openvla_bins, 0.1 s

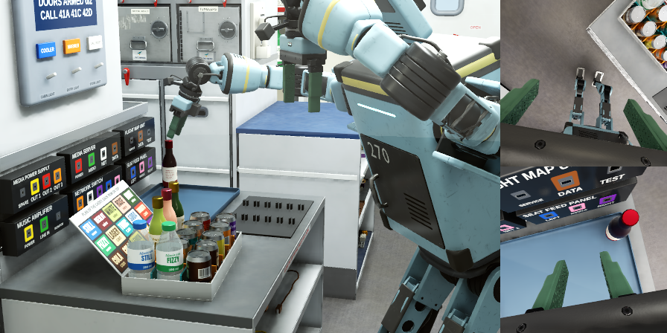R -232 -105 2135, -38 86 33, 29 -23 93, 42. L 96 -124 1319, 0 97 25, -33 -23 92, 110. Base. Camera 639, 0 -97 -25

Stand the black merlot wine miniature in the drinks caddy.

123 122 143 129 135 131 98 128 128 128 128 128 128 255 128 128 128
